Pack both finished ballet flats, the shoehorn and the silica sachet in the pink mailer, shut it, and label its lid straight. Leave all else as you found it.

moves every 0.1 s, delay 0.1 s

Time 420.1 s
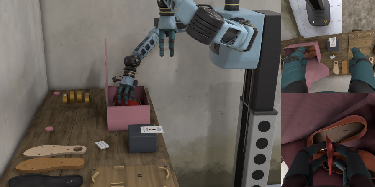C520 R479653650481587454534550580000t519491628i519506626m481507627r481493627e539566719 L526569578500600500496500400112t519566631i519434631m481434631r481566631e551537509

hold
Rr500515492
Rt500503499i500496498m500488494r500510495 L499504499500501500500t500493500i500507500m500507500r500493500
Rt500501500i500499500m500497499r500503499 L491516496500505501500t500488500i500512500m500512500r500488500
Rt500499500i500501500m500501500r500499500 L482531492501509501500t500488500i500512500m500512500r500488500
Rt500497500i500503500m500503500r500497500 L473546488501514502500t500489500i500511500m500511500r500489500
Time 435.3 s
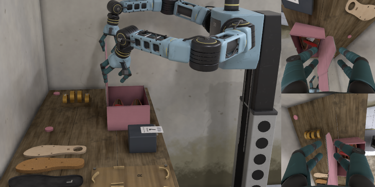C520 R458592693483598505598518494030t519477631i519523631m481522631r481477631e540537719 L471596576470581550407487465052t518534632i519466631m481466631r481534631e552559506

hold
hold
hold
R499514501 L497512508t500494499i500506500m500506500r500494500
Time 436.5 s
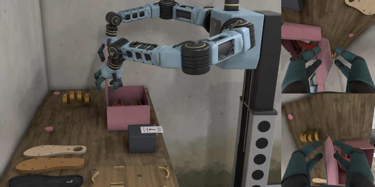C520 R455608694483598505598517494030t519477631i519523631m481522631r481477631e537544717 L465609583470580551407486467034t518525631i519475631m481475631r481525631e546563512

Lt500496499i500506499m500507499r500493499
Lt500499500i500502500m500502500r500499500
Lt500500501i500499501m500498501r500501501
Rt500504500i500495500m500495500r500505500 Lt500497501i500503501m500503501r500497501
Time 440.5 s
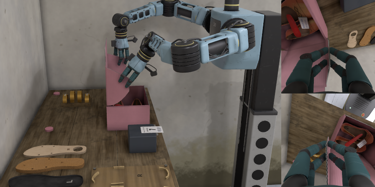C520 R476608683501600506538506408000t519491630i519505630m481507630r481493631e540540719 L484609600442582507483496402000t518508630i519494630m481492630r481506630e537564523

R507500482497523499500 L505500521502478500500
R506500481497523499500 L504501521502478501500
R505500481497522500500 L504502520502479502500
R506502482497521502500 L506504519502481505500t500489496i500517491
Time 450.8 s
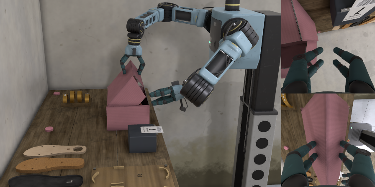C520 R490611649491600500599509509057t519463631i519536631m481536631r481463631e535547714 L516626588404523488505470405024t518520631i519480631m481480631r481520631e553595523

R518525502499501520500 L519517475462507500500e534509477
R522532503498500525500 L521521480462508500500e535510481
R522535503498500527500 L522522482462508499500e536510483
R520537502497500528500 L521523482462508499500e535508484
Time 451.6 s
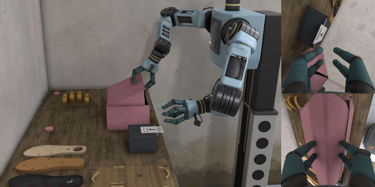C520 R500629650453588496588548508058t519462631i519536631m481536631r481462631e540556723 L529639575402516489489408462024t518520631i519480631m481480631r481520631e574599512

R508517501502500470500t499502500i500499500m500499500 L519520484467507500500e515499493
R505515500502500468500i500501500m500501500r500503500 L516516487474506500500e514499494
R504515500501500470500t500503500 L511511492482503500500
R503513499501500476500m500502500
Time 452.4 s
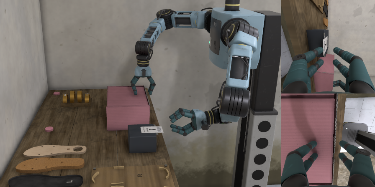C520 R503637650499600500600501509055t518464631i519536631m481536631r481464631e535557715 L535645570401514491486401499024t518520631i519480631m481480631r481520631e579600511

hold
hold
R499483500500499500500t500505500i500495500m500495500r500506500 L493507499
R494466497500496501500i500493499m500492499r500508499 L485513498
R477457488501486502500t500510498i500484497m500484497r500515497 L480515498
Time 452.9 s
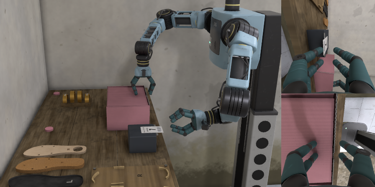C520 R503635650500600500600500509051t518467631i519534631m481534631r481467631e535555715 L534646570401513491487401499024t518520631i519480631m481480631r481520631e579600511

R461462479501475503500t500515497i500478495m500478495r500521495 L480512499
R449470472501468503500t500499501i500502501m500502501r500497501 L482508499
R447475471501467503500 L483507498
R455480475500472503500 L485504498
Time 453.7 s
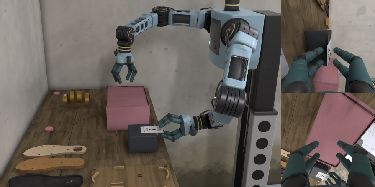C520 R479617637495600500582504557044t518470632i519530631m481530631r481470631e527551698 L523651568401513491487401499024t518520631i519480631m481480631r481520631e576600512

hold
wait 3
R501501501
R501501502
hold
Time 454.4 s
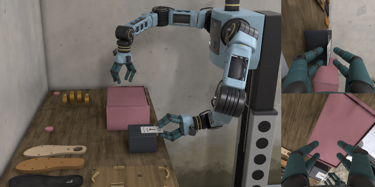C520 R479617637494600500582505557045t518470632i519530631m481531631r481469631e527551698 L523651569401514491487401499024t518520631i519480631m481480631r481520631e576600512

hold
hold
Lt500495500i500505500m500504500r500496500
hold
Lt500495500m500504500r500496500
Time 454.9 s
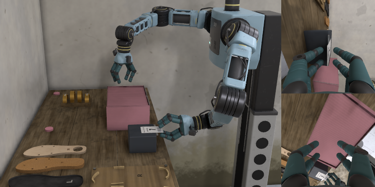C520 R479617637494600500582505557045t518470632i519530631m481531631r481469631e527551698 L523651569401514491486401499019t518518631i519482631m481482631r481519631e576600512

Lt500495500i500505500m500504500r500496500
Lt500495500i500505500m500504500r500496500
Lt500495500m500504500r500496500
Lt500495500i500505500m500504500r500496500
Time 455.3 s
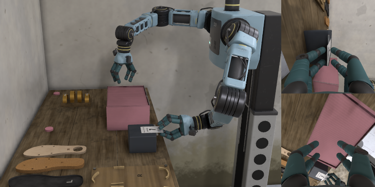C520 R479617637494600500582505557045t518470632i519530631m481531631r481469631e527551698 L523651569401514491486401499008t518512631i519488631m481486631r481514631e576600512

Lt500495500i500505500m500504500r500496500
Lt500495500i500505500m500504500r500496500
Li500505500m500504500r500496500
Lt501500500m500504500r500496500
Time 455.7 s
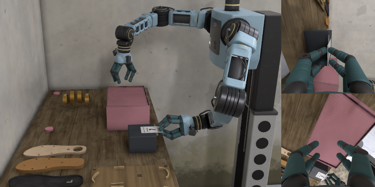C520 R479617637494600500582505557045t518470632i519530631m481531631r481469631e527551698 L523651569401514491487401499000t518507631i519492631m481491631r481510631e576600512

Li500502499m500504500r500496500
Lt500497499i500503499m500501500r500499500
Lt500493497i500507496m500505497r500495497
Lt500490496i500512495m500510495r500490495
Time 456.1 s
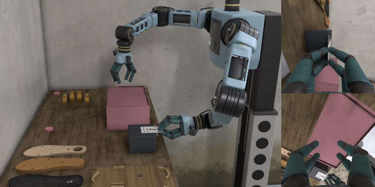C520 R479617637494600500582505557045t518470632i519530631m481531631r481469631e527551698 L523651569401514491486401499000t519507632i519493631m481493631r481508631e576600512

Lt500490495i500514493m500512493r500488494
Lr500489495
Lt500491496m500511495r500490495
hold
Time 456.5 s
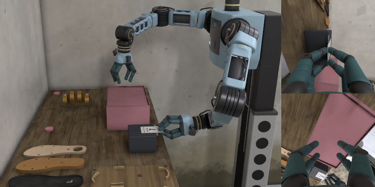C520 R479618637494600500582505557045t518470632i519530631m481531631r481469631e527551698 L523651569401513491487401499000t519505631i519494631m481494630r481506630e576600512

hold
L502499500
L504491501
L507481502
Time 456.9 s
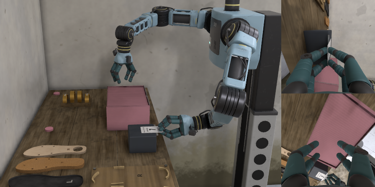C520 R479618637494600500582505557045t518470632i519530631m481531631r481469631e527551698 L523650569401514491487401499000t519506631i519494631m481494630r481506630e576599512

L508470509500500499500
L505463518501500497500
L498455531501500495500e488497503
R500501501500499500500 L492452543501500494500
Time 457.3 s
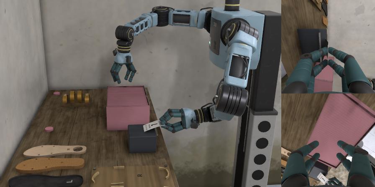C520 R479617637494600500582505557045t518470632i519530631m481531631r481469631e527551698 L525641572402516491484401498000t519506631i519494631m481494630r481506630e576597510

R498502501500491500500 L485454553500501493500
R496504501501481500500 L480462559500501493500
R494505500501471500500 L473475563500501493500
R493505500502466500500 L468486565501501493500
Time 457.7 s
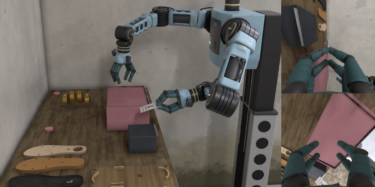C520 R478618637495600500574504567045t518470632i519530631m481531631r481469631e527551698 L519626589403525491475403498000t519506631i519494631m481494630r481506630e567603521

R493505499502464501500 L464495566501501493500e468517562
R493505499502463501500e498499493 L463500566501501493500e470511563
R493505499502463501500 L462502566501501493500
R493505500502465501500 L462502565501501493500
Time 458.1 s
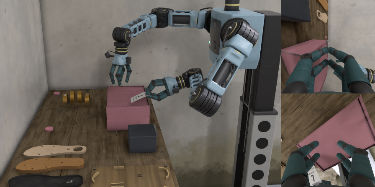C520 R475620637495600500540503591045t518470632i519531631m481531631r481469631e526552695 L506624611406532491468405497000t519506631i519494631m481494630r481506630e557609542

R494504500502471501500 L464502563501500493500
R496504500501478500500 L467502558501501494500
R498502500501487500500 L473502547501501495500
L480502534501501496500
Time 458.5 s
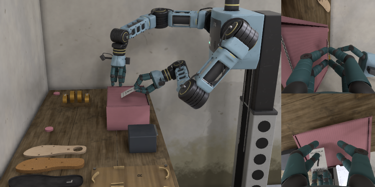C520 R473621637495600499509501600045t518470632i519531631m481531631r481469631e526553694 L494625632408539491461408497000t519506631i519494631m481494630r481506630e551607562

L489502519
L495502508
hold
hold
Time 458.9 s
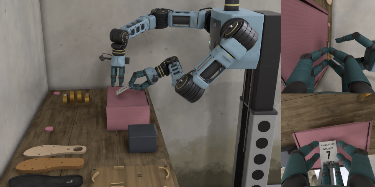C520 R473621637494600500506501600045t518470632i519531631m481531631r481469631e526553694 L490625639410542492458409496000t519506631i519494631m481494630r481506630e551606567

hold
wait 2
R501500499
R501500498 L501501498
hold
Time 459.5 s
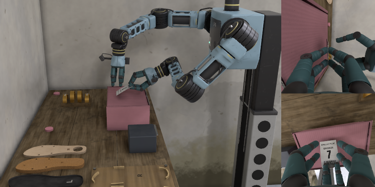C520 R473621637494600500506501600045t518470632i519531631m481531631r481469631e526553694 L490625638410542492458409496000t519506631i519494631m481494630r481506630e551606567

hold
hold
hold
Rt500512499i500488500m500488500r500512500 L501507501500500495500
L500513502501500489500
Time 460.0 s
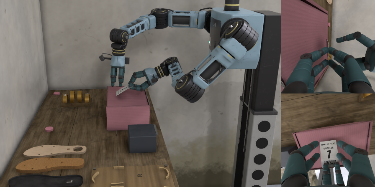C520 R473621637494600500506501600040t518472632i519529631m481529631r481471631e526553694 L490626638410543492457410496000t519506631i519494631m481494630r481506630e551606567

Rt500503500i500495500m500495500r500505500 L500516502501500485500
Rt500505499i500493498m500494498r500507498 L501515501501500483500
Rt500503500i500497500m500497500r500503500 L502514500501500483500
R502502500t500504499i500494499m500495499r500506499 L502513500501500483500
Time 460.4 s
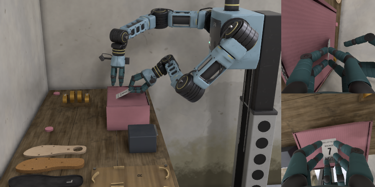C520 R473621637494600500506501600022t518481631i519519631m481519630r481481631e526553694 L490631639419559493441419495000t519506631i519494631m481494630r481506630e551607569

R504508500t500505498i500491497m500491497r500509497 L501512499501500484500t499491496i501513494m501511494r501490495
R506516500t500501500i500498500m500499500r500501500 L501511499502500485500
R508523501500499500500t500499501i500503501m500502501r500498501 L501508499501500489500
R508525501r500496502
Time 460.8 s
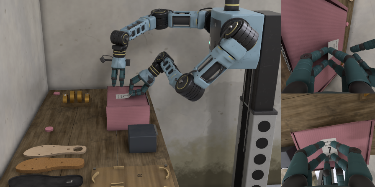C520 R474625637494600500506501600016t518483630i519515630m481516630r481485630e526555694 L490635639431572494428431494000t518506631i519494631m481494630r481506630e551606570

R507522501i500503501
R506519500
R505516499r500499500
R505516499
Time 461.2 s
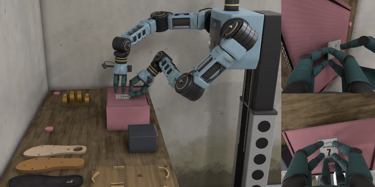C520 R476632638495600500505501600019t518482631i519518631m481518631r481483631e526558695 L490635639432573494427432494000t518506631i519494631m481494630r481506630e551606570

R504514499
R503513500
R502511500
R502510500
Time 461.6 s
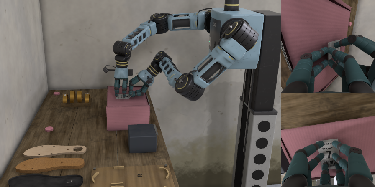C520 R476636638495600500505501600019t518482631i519518631m481518631r481482631e526560694 L490635639432573494427432494000t518506631i519494631m481494630r481506630e551606570

R501507499
hold
R501506499m500500501
hold
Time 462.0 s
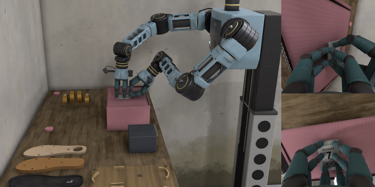C520 R476637638495600500505501600019t518482631i519518631m481518630r481482631e526560694 L490636639432573494427432494000t518505631i519494631m481494630r481506630e551606570

hold
R501507499 Lt500496498i501507497m501506498r501495498
R501508499m500501501r500499501 L501498499t500499500i500499500m500499500r500501500
L502498499t500502500i500498500m500498500r500502500
L502497499t500504500i500496500m500496500r500504500
Rm500501502 L503497500t500512500i500490499m500490500r500510500
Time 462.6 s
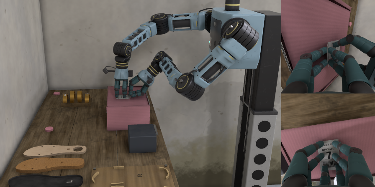C520 R476637638495600500505500600019t518482631i519518631m481518630r481482631e526560694 L490635639432573494427432494000t518507631i519491632m481492631r481508631e551606570

L503497500t500515500i500485498m500485500r500514500
L505497500i500486497m500489500r500511500
Rr500499502 L507496500i500488497
L510496500r500505501
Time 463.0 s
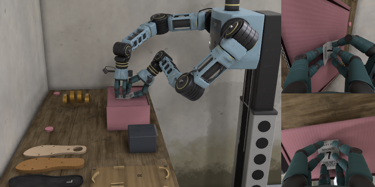C520 R476637638496600500505500600019t518482631i519518631m481518631r481483631e526560694 L490635639432573494427431494024t518521631i519481631m481480630r481518630e551606570

L511495501i500491499m500497501r500505502
Rr500497501 L513496501i500492499m500499500r500505501
L513495501m500499500r500504501
L514496501i500496500r500501500
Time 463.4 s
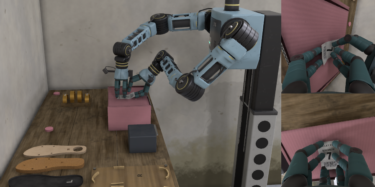C520 R477636637496600500505500600019t518482631i519518631m481517631r481484631e526560694 L493633639432573495427431494033t518522631i519473630m481478631r481523631e551607570

L510499500i500504501r500499500
Rm500503502r500496502 L510499500i500506502
L510499500i500506501
L507500500
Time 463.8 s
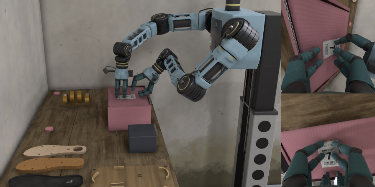C520 R477636638495600500505500600020t518482631i519518631m481517631r481483631e526560694 L497632639432573494427432494031t518522631i519475631m481478631r481523631e552607570

Rm500504502
L501501500
Rr500495501
hold
hold
